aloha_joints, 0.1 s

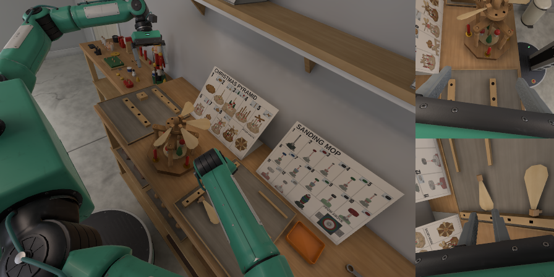R joints 107 62 -111 132 -118 76 -16, 522 -281 161, 48 -9 -87, -88 -3 -48, 24. L joints 104 60 -89 91 132 -87 -64, 579 284 329, -11 -61 -79, -99 17 1, 110. Torso joints 617. Base. Camera 181 -432 773, 52 42 -74, 74 -65 14
[1.815, 1.041, -1.554, 1.588, 2.309, -1.523, -1.119, 1.00, 1.864, 1.082, -1.946, 2.306, -2.061, 1.326, -0.271, 0.22, 0.617, 0.000, 0.000, 0.000]

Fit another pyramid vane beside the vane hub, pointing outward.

[1.814, 1.040, -1.554, 1.586, 2.308, -1.523, -1.121, 1.00, 1.762, 1.157, -2.005, 2.322, -2.367, 1.238, -0.246, 0.22, 0.617, 0.000, 0.000, 0.000]
